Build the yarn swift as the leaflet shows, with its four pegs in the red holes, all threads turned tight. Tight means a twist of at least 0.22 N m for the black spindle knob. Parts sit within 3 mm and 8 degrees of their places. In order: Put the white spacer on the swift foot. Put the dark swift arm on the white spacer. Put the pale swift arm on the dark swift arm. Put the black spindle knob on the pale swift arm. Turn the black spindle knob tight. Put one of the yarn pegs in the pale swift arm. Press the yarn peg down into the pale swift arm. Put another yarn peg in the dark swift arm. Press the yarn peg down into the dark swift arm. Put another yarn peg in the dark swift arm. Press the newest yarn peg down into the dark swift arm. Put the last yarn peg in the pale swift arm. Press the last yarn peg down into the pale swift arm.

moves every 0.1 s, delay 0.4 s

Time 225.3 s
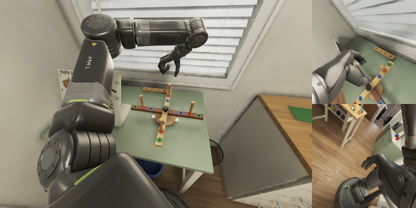C544 R590588210500600500480500402044t515517625i524576626m506576625r490540566l479539560e612526165 L516576379505600508584500446050t515486625i524421625m507421626r490459566l479461559e459525345 E545543

hold
hold
hold
hold
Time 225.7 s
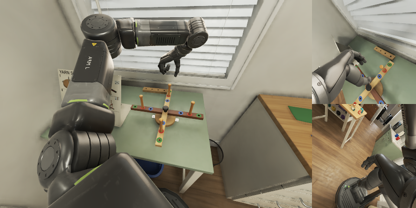C544 R590588210500600500480500402044t515517625i524576626m506576625r490540566l479539560e612526165 L516576379505600508584500446050t515486625i524421625m507421626r490459566l479461559e459525345 E545543

done
